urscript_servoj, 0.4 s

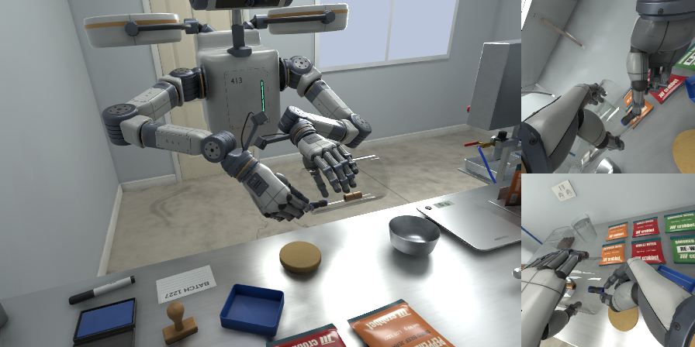R joints 78 42 -89 94 76 -32 81, 527 4 175, -10 79 -61, 98 -4 -21, 1, tips 15 35 124, 16 59 125, 6 44 74, -10 40 66, -22 39 60. L joints 48 25 -61 116 -11 -87 52, 530 61 197, 55 18 -81, -83 13 -54, 94, tips 14 4 124, 22 -108 120, 4 -102 127, -12 -103 123, -28 -105 101. Torso joints 679. Camera 1068 -239 526, -88 24 -42, 29 96 -6
servoj([1.3601, 0.7265, -1.5478, 1.6468, 1.3259, -0.5572, 1.4194]) # right
rq_move(252) # right
set_thumb([0.015, 0.035, 0.124]) # right
set_index([0.016, 0.059, 0.125]) # right
set_middle([0.006, 0.044, 0.074]) # right
set_ring([-0.010, 0.040, 0.066]) # right
set_little([-0.022, 0.039, 0.060]) # right
servoj([0.8316, 0.4435, -1.0599, 2.0264, -0.1866, -1.5165, 0.9145]) # left
rq_move(5) # left
set_thumb([0.014, 0.004, 0.124]) # left
set_index([0.022, -0.108, 0.120]) # left
set_middle([0.004, -0.102, 0.127]) # left
set_ring([-0.012, -0.103, 0.123]) # left
set_little([-0.028, -0.105, 0.101]) # left
set_torso([0.679])

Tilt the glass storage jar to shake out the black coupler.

servoj([1.3463, 0.7333, -1.5442, 1.6518, 1.3193, -0.5344, 1.4191]) # right
rq_move(245) # right
set_thumb([0.015, 0.034, 0.124]) # right
set_index([0.014, 0.065, 0.126]) # right
set_little([-0.021, 0.039, 0.059]) # right
servoj([0.8134, 0.4550, -1.0410, 2.0401, -0.1833, -1.4971, 0.9424]) # left
rq_move(45) # left
set_thumb([0.013, -0.028, 0.125]) # left
set_index([0.022, -0.102, 0.122]) # left
set_middle([0.005, -0.081, 0.126]) # left
set_ring([-0.012, -0.098, 0.124]) # left
